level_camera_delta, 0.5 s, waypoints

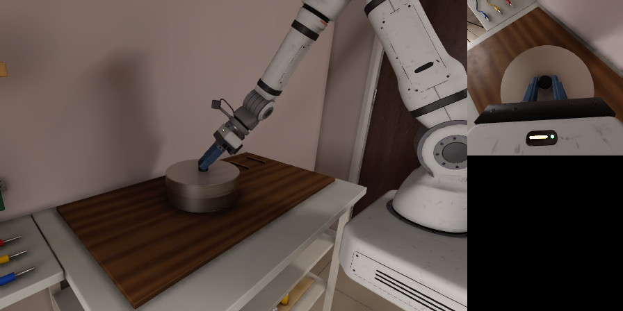R -75 245 692, -66 74 -14, -21 0 98, 27. Camera 357, 1 30 95, 100 -4 0

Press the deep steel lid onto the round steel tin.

R499516500499500499490
